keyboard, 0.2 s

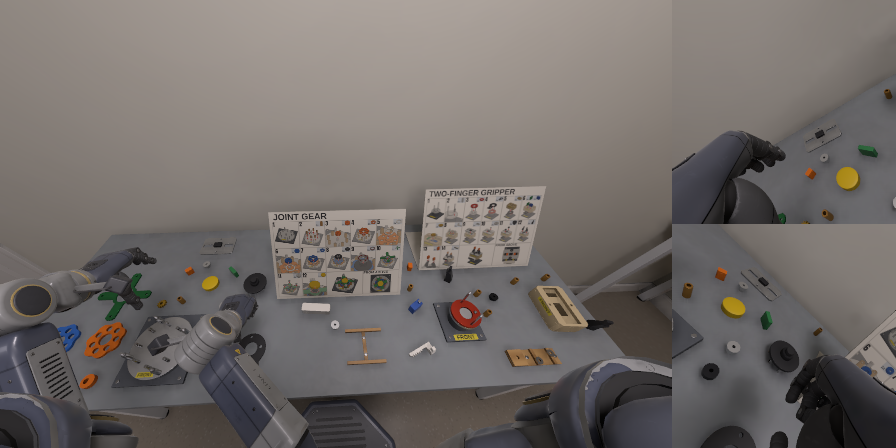R -252 611 225, 0 100 0, -20 0 98, 18, tips 17 24 106, 17 70 108, 6 44 74, -10 40 66, -21 39 60. L -454 474 271, -4 98 17, 22 17 -96, 95, tips 15 9 124, 21 -101 126, 4 -102 125, -13 -103 122, -28 -102 104. Base. Head -3 46. Camera 726, 0 72 70, 100 0 0

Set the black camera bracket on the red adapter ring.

R> f26 s1 L> x1
